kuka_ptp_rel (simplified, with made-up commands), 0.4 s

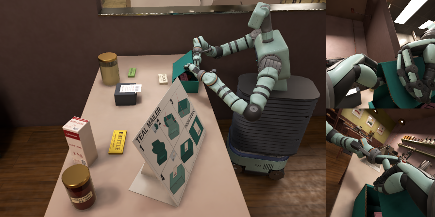R joints 82 13 -30 85 99 -80 17, 524 167 139, -17 43 -89, 25 89 39, 0, tips 12 35 105, 18 42 106, 3 40 105. L joints 30 65 -8 124 25 -19 83, 589 202 163, 56 -71 -44, -67 -8 -74, 0, tips 10 -33 103, 17 -46 104, 3 -46 106. Torso joints 103. Base. Camera 456 1556 851, 17 -79 -59, -98 -20 -1

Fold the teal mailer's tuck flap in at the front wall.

R: PTP_REL {A1 0.84, A2 0.13, A3 0.18, A4 -0.46, A5 0.56, A6 -0.27, A7 0.27}
R: GRIP(0.4)
L: PTP_REL {A1 0.05, A2 0.00, A3 -0.03, A4 -0.02, A5 0.01, A6 -0.02, A7 0.00}
L: GRIP(0.0)
L: SET_middle({middle_x 0.4, middle_y 1.7, middle_z -1.9})
